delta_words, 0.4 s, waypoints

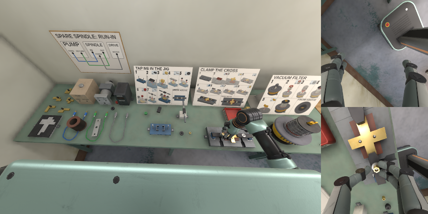R 405 670 229, 0 100 0, -29 0 -96, 16, tips 0 -17 145, 12 16 146, -12 16 147. L -328 777 -1, 0 100 0, 75 0 -67, 126, tips 0 75 145, 12 -74 147, -12 -74 147. Base. Camera 1609, 0 84 54, 100 0 0

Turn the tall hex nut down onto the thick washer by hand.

R near 1 tipaway 0 close 9t500504500i500496500m500495500 B500500500
